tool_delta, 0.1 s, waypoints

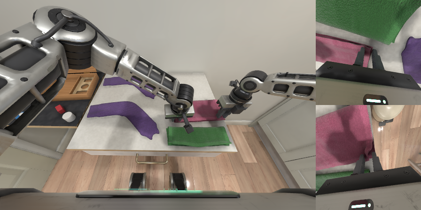R 314 440 279, -4 100 -1, 100 4 5, 22. L 88 440 260, 6 98 20, -100 7 -3, 22. Base. Head 0 52. Camera 573, 0 79 62, 100 0 0

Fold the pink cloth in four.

R501500500500500500494 L499500500500501500494 B500500500 E500500
